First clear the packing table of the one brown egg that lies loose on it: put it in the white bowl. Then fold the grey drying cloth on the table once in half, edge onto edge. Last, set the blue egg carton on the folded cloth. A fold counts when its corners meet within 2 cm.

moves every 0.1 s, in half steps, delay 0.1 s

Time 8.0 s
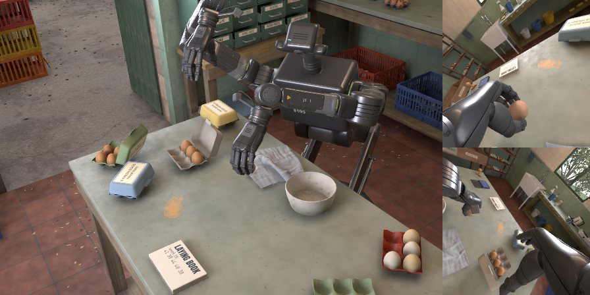C532 R477654618500600500448500415096t515488623i521606624m504606625r487607622l472604602e465655694 L504704551500600499568501573037t515481624i521428625m504429625r488434622l473432610e596677577

L593492487500538500500
L597494487500538500500e596524477
L599496486502538500500e591524483
L601496486502538500500e589526489
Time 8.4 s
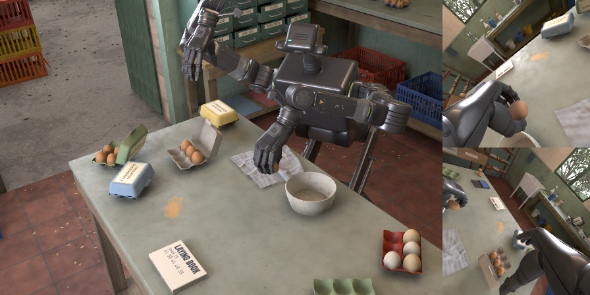C532 R477654618500600500448500415096t515488623i521606624m504606625r487607622l472604602e465655694 L523703548500600499585500553037t515481624i521428625m504429625r488434622l473432610e615681570

L605496486500538500500
L605506486500536500500
L595518487500532500500
L564532492502520500500
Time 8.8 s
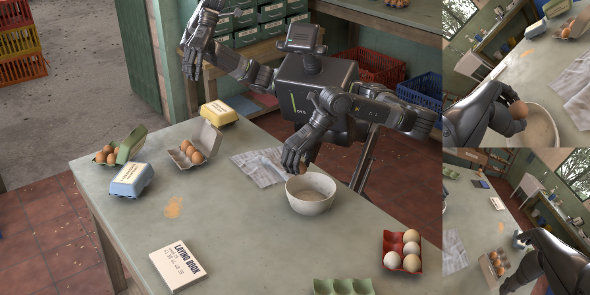C532 R477654618500600500448500415096t515488623i521606624m504606625r487607622l472604602e465655694 L543704545499600500596501530037t515481624i521428625m504429625r488434622l473432610e634687569

L534536497
L510526501500502498500
hold
hold
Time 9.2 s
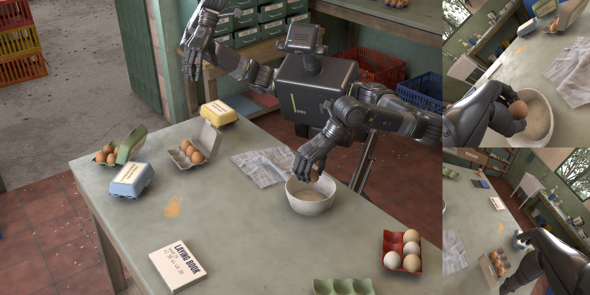C532 R477654617500600500448500415096t515488623i521606624m504606625r487607622l472604602e465655694 L550710544500600500597500523037t515481624i521428625m504429625r488434622l473432610e642693569

hold
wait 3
L498498502
hold
hold
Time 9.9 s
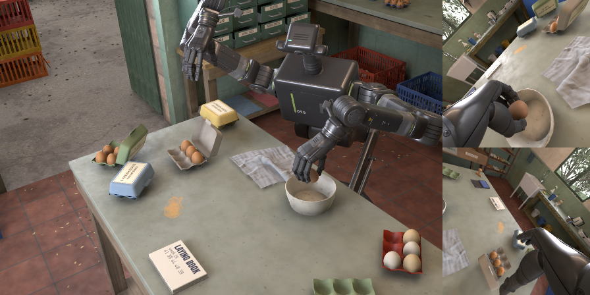C532 R477654617500600500448500415096t515488623i521606624m504606625r487607622l472604602e465655694 L549710544500600500597500523037t515481624i521428625m504429625r488434622l473432610e642693569

hold
L500514502
L500532502e506512499
L502552502e514520501
L502558502e514524501
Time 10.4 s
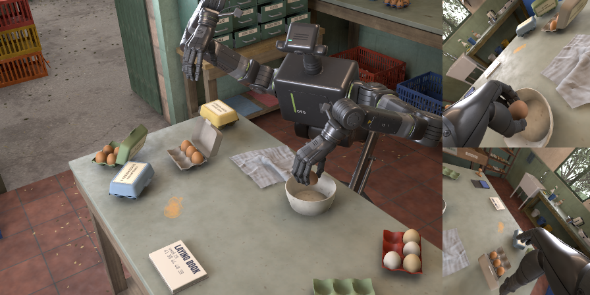C532 R477654617500600500448500415096t515488623i521606624m504606625r487607622l472604602e465655694 L549714544500600500597500523037t515481624i521428625m504429625r488434622l473432610e642694569

L502556502
L500542502
L500530502
L500522502
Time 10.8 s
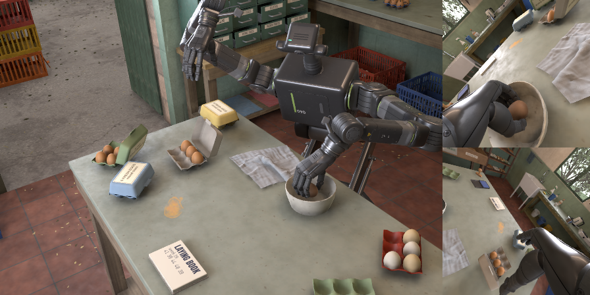C532 R477654617500600500448500415096t515488623i521606624m504606625r487607622l472604602e465655694 L549725544500600500597500523037t515481624i521428625m504429625r488434622l473432610e645698569

L500514502
L500508502
L500502502
hold
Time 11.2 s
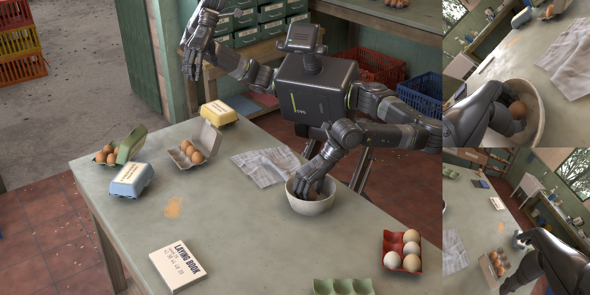C532 R477654617500600500448500415096t515488623i521606624m504606625r487607622l472604602e465655694 L549729544500600500597500523037t515481624i521428625m504429625r488434622l473432610e645700569

hold
R506502499500498500500t500502501i500498501m500497500r500497500l500498501 Lt500494499i499503499
R510508495500494500500t500508501i500492501m500492500r500492500l500494503 Lt500498500i500501500m500501500
R515516490500490500500t500511501i500489501m500488500r500488500l500492504 Lt500501500i500499500m500499500r500499500l500499500
R519520486500488500500t500512500i500488500m500488500r500488500 L500496502t500501500m500498500r500498500l500498500
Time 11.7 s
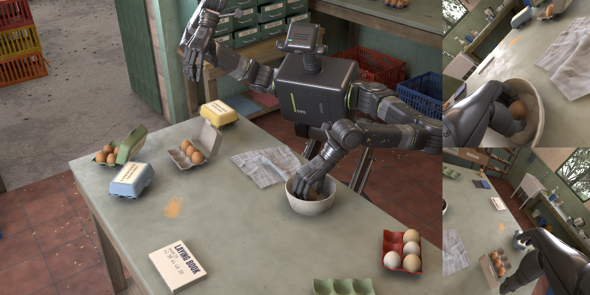C532 R478655617500600500449500414096t515491624i521602625m504603625r488603622l472601604e465655694 L549729544500600500597500523038t515481624i521428625m504429625r488434622l473432610e646700569

R523524484500484500500t500512500i500489500m500488500r500488500l501495502 L500486502t500502500i500498500m500498500r500497500l500497500
R526524481498482500500t500512500i500489500m500488500r500488500l501492503 L502474502t500502500i500498500m500497500r500497500l500497500
R526526481498480500500t500513500i500488500m500488500r500488500l500488502 L502456502t500505500i500494500m500493500r500493500l500493500
R524526482500480500500t500505500i500499500m500499500r500495500 L500442502t500506500i500493500m500491500r500487500l500486500
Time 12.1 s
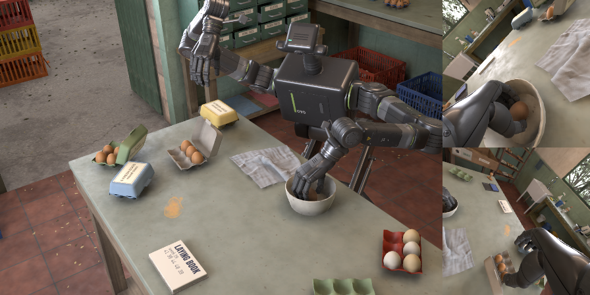C532 R482659613500600500459500409064t515507624i521586626m504586625r488586622l473593608e463658692 L549727544500600500597500523042t515483624i521425625m504426625r488431622l473429610e645700569

R522526482500480500500t501518498i500492499m500496499r500496500l500492500 L500420502i500494500r500488500e482464500
R524524482500480500500t500502500i500496500m500496500r500497500l500497500 L500406504e476454500
R525524484500478500500t499500500l500497500 L499392514e474448503
R523524484500478500500 L498394524500502500500e470450503
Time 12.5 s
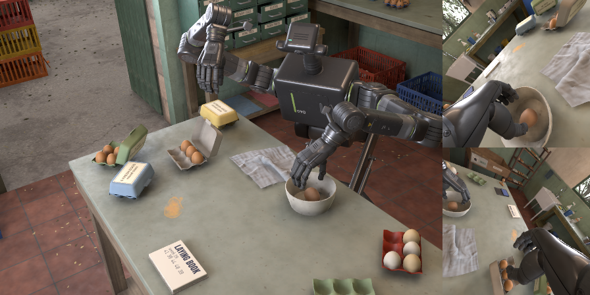C532 R487665609500600500472500404041t516522624i521577625m504579625r488579622l472581609e462661690 L549712544500600500597500523056t515489624i521418625m504418625r488418622l472415610e642693569

R521524484498480498500t500498500m500499500 L495416535500516500500
R521524484500480498500 L496450539500530500500
R523522484500480500500 L496476541500538500500
R524522482500478500500 L496484541500540500500
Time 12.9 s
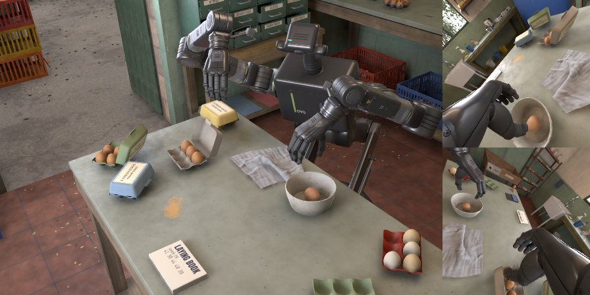C532 R491670605500600500486500401045t515517624i521577626m504577625r488577622l472579609e460664687 L549696550500600500599500513056t515489624i521418625m504418625r488417622l472415610e638686570

R523522484500478500500 L496488545500542500500
R521524484500480500500 L496490547500542500500
R521524486498480500500 L496494547500540500500
R521524486498480500500 L496496545500540500500
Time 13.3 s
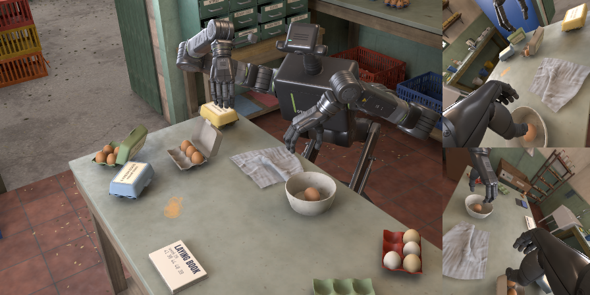C532 R495675601500600501501501400045t515517624i521577626m504577625r488577622l472579609e460667683 L548694558500600500599500485056t515489624i521418625m504417625r488417622l472415610e634686569

R519526486500480500500 L496494543500540500500e480502498
R521526484500480500500 L496494543500540500500e476496498
R521528486500478500500 L496492543500540500500
R519530486500478500500 L496494543500540500500
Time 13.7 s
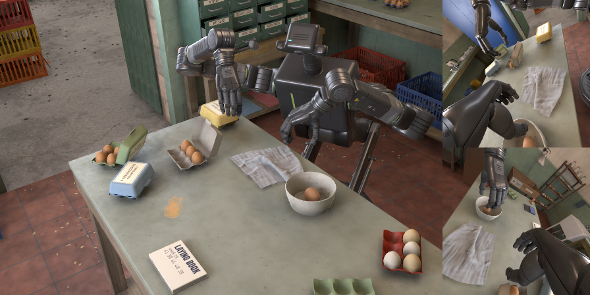C532 R499681598500600500515500401045t515517624i521577626m504577625r488577622l472579609e459671680 L547693567500600499591500458056t515489624i521418625m504417625r488417622l472415610e630687569

R517534486500480500500 L496496543500542500500
R517536486500480498500e497520486 L496496541500542498500
R519538488500480498500 L496498541502540498500
R519544488500484500500 L496498539502540500500
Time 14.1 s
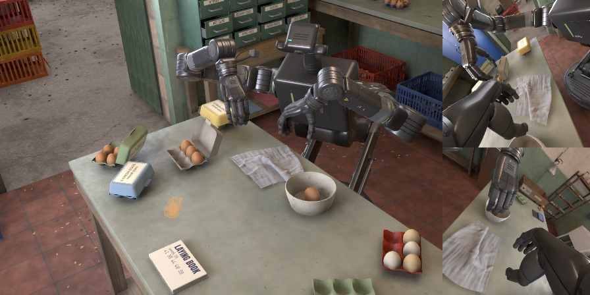C532 R503688595500600500530500405045t515517624i521577626m504577625r488577622l472579609e458675677 L546693575500600499575500433056t515489624i521418625m504417625r488417622l472415610e624687568

R519548488498490500500 L497502536500540500500
R517552488 L497504536500542500500e464500501
R513554491 L498506538500540500500
R511556493500500500500 L496508537500540500500
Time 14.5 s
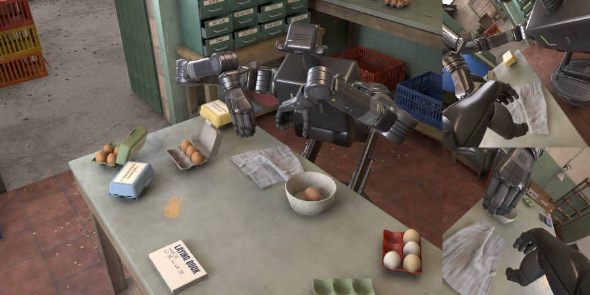C532 R506698592500600500537500407045t515517624i521577626m504577625r488577622l472579609e457679675 L545693582500600500553500415056t515489624i521418625m504417625r488417622l472415610e618688568

R510558495 L497514536500540500500
R508558495 L497522534500538500500
R504558498 L496546543500528500500
R502554500e492522503 L495570549500516500500e499542494
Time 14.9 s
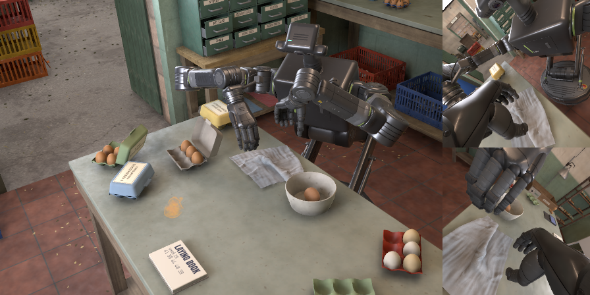C532 R508710590500600500538500407045t515517624i521577626m504577625r488577622l472579609e456685674 L544696589500600500528500404056t515489624i521418625m504417625r488417622l472415610e611690569

R502548502 L498594538e515554490
R502538502 L500602524e521560492
R502530502 L501592510e518556494
R502520500 L502566504e512540497
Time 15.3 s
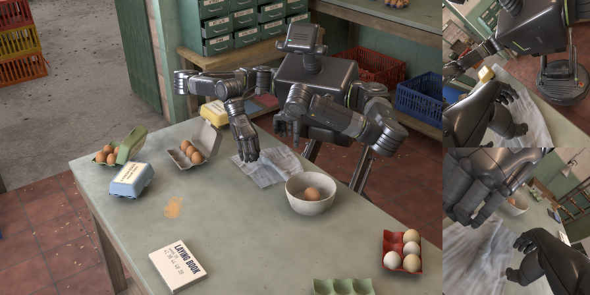C532 R508720590500600500537500407045t515517624i521577626m504577625r488577622l472579609e454689675 L544714596500600500521500402056t515489624i521418625m504417625r488417622l472415610e613700567

L502532502e506520497
R500502502 L502510502
hold
hold
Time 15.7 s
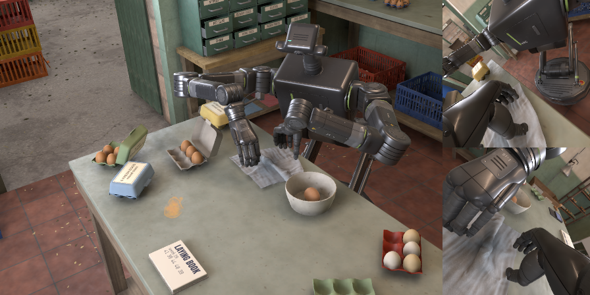C532 R508723590500600500538500407045t515517624i521577626m504577625r488577622l472579609e454691675 L544723597500600500521500402056t515489624i521418625m504417625r488417622l472415610e615705566

hold
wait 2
R502496502
hold
hold
